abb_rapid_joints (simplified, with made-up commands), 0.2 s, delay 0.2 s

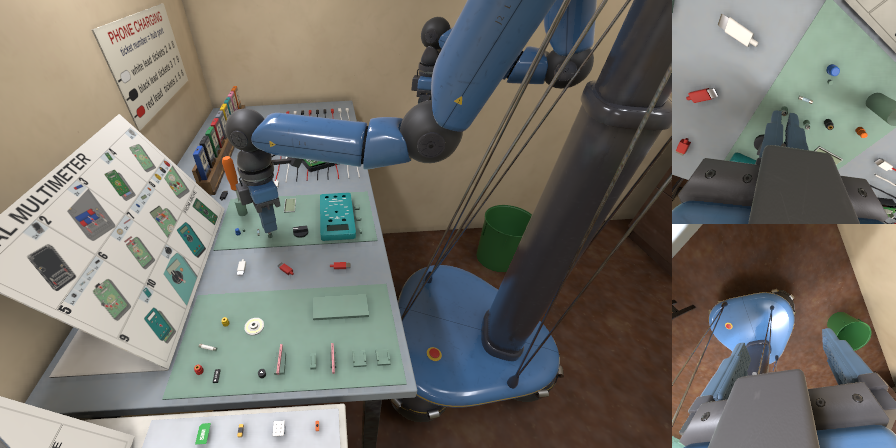R joints 10 -26 131 0 -105 -10, 266 -250 98, 0 0 -100, 0 -100 0, 94. L joints 10 13 81 0 -95 37, 513 291 38, 0 0 -100, 73 -69 0, 8. Torso joints 757. Base. Camera 153 751 509, 30 -70 -65, -93 -36 -4
T_ROB_R: MoveAbsJ [10.4,-26.2,131.1,0.0,-104.9,-10.4], v10, fine, tool0;
T_ROB_R: g_MoveTo 94.0;
T_ROB_L: MoveAbsJ [10.0,13.4,81.1,0.1,-94.6,36.8], v10, fine, tool0;
T_ROB_L: g_MoveTo 8.4;
Set_torso [756.5];
Set_base [0.0,0.0,0.0];

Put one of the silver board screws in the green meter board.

T_ROB_L: MoveAbsJ [9.9,13.5,78.3,0.1,-91.9,36.8], v60, fine, tool0;
T_ROB_L: g_MoveTo 9.2;
Set_base [0.2,0.1,0.0];
